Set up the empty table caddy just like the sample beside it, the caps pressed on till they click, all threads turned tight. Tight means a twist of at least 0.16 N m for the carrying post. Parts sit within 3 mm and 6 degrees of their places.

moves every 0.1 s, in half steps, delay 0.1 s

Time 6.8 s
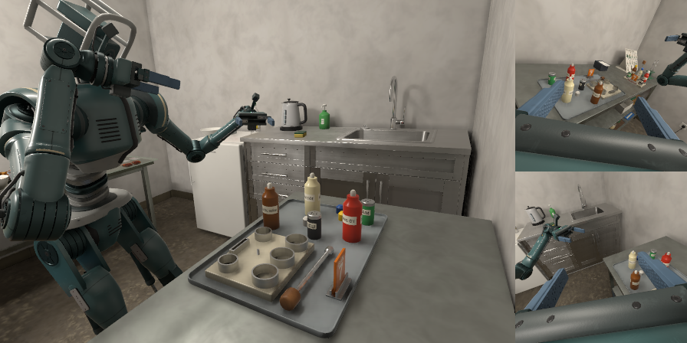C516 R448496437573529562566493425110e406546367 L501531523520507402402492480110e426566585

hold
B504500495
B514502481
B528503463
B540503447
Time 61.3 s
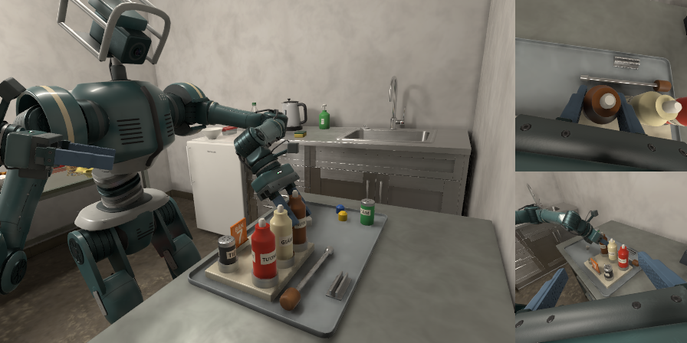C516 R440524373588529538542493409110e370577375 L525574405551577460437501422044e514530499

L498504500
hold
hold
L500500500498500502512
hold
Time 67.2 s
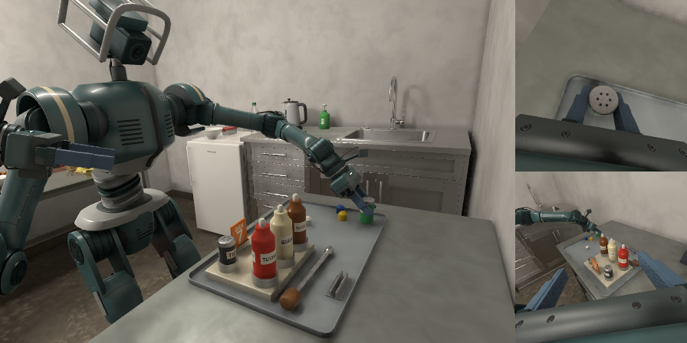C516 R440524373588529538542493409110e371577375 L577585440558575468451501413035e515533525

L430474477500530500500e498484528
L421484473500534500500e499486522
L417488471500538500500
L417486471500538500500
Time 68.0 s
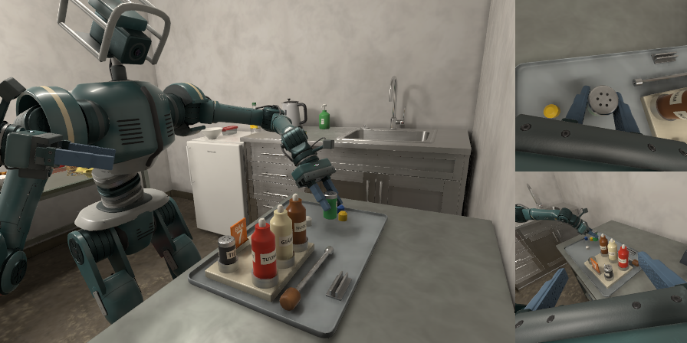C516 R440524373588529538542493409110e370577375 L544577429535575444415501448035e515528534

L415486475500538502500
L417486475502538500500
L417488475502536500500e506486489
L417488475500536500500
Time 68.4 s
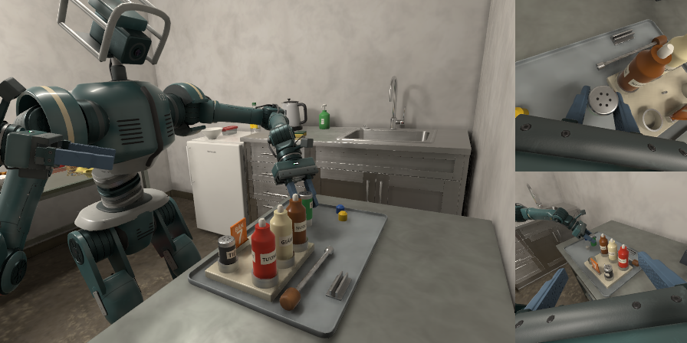C516 R440524373588529538542493409110e370577375 L527574423518575437404501473035e515526533

L414488477500538502500
L416492479500538502500
L424498480500534500500
L436506483500530500500
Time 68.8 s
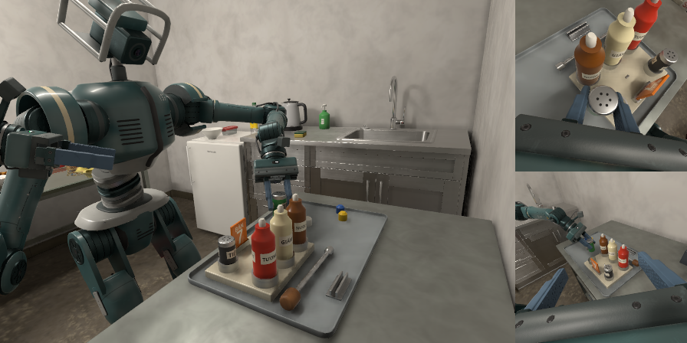C516 R440524373588529538542493409110e370577375 L509572418501575434400501500035e516526529

L457514488500522500500
L478520495500514500500
L492514499
hold
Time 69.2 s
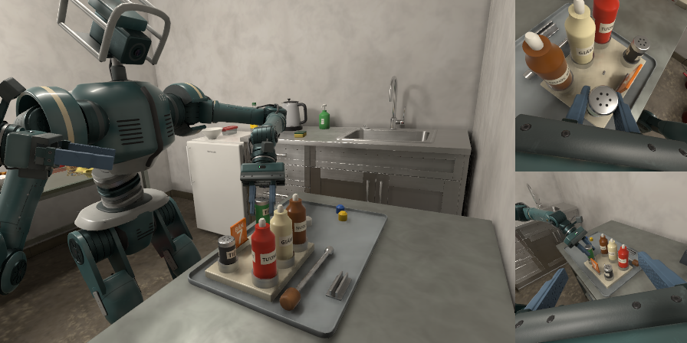C516 R440524373588529538542493409110e370577375 L501575416492575434401501513035e516527526

hold
L502506498
L503514496
L502518498500500502500
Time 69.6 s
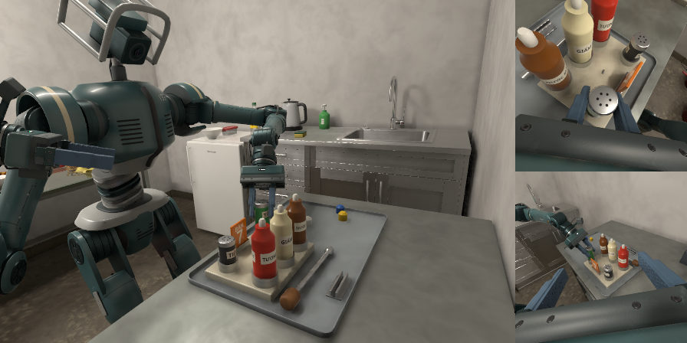C516 R440524373588529538542493409110e370577375 L501577416491575435401501514035e516528526

L500520500
L502524500
L500526500
L500522500
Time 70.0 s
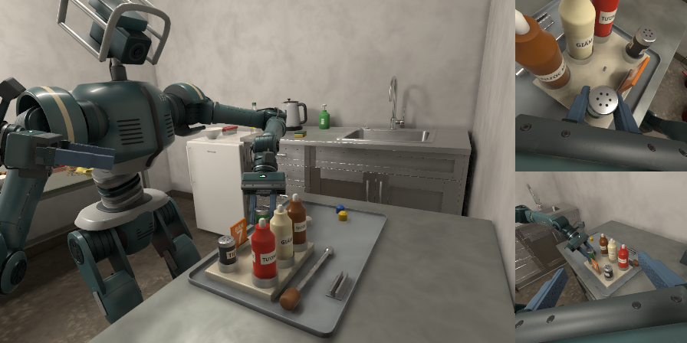C516 R440524373588529538542493409110e371577375 L502581416491575434401500514035e516530526

L500512500
L500504500
hold
hold
hold
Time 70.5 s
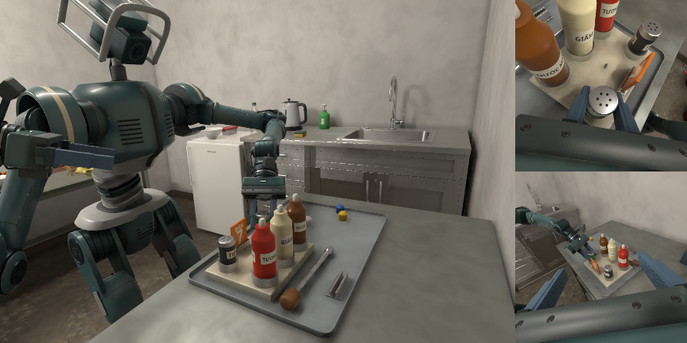C516 R440524373588529538542493409110e371577375 L501583416491575434401500514035e515532526

L500500500500500500514
hold
hold
hold
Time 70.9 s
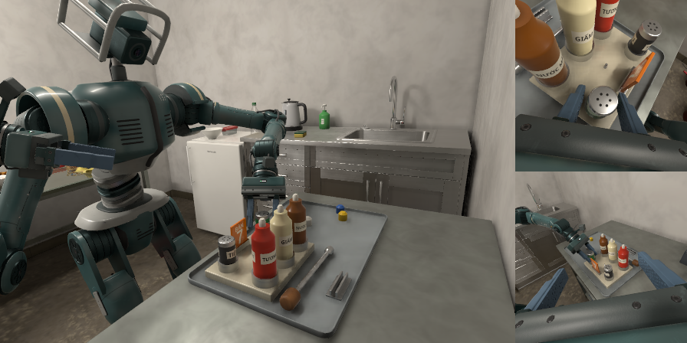C516 R440524373588529538542493409110e370577375 L501583416491575434401500514049e515532526

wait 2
L502494502
L503484508
L504468519
L502452529e502466533
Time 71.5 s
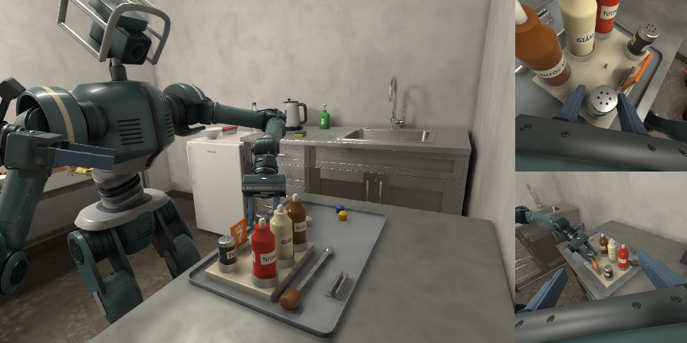C516 R440524373588529538542493409110e371577375 L502580418491575434401500514049e515530528

L513450538500494500500e498466542
L528464548500484500500
L542488552500474500500
L550510551500466500500
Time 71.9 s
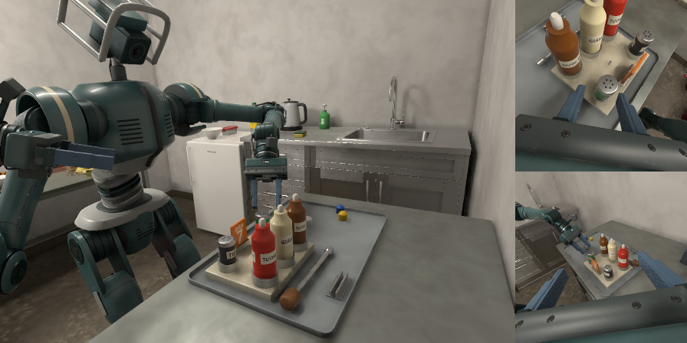C516 R440524373588529538542493409110e370577375 L506572426496575434400500506049e515525535

L552522549500462500500
L554524549500462500500
L556526550500462500500
L556526550500462498500
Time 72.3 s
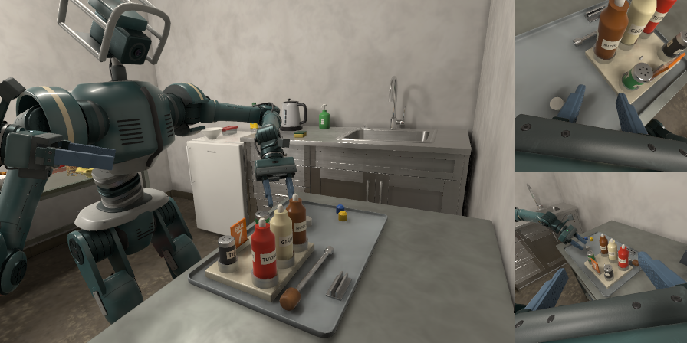C516 R440524373588529538542493409110e370577375 L518577438516575435403500476049e510527548

L552524549500464498500
L546522546500468500500
L539518537500474500500
L527512526500482500500e494494513
